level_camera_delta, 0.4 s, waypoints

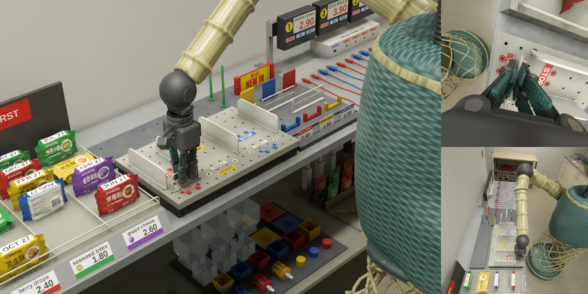R -130 936 1401, 0 100 0, -65 0 76, 6. Camera 975, -2 52 85, 100 4 0

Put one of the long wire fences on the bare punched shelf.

R501494500500500500526
